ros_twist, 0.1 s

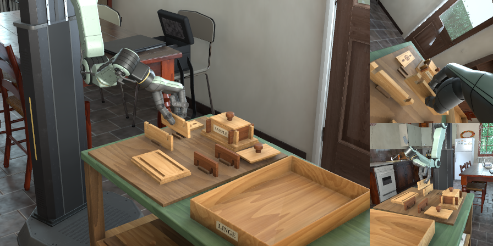R 586 -82 131, 37 -1 -93, 26 96 10, 4, tips 19 43 148, 31 66 150, 8 66 150, -13 51 68. Base. Camera 1750 -1532 913, -56 73 -39, 79 61 0

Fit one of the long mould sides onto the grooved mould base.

twist: {linear: {x: 0.136, y: -0.227, z: -0.043}, angular: {x: 0.04, y: -0.14, z: -0.06}}
gripper: {position: 0.000}
thumb: {thumb_x: 0.000, thumb_y: 0.000, thumb_z: 0.000}
index: {index_x: 0.000, index_y: 0.000, index_z: 0.000}
middle: {middle_x: 0.000, middle_y: 0.000, middle_z: 0.000}
ring: {ring_x: 0.000, ring_y: 0.000, ring_z: 0.000}
cmd_vel: {linear: {x: 0.000, y: 0.000}, angular: {z: 0.00}}
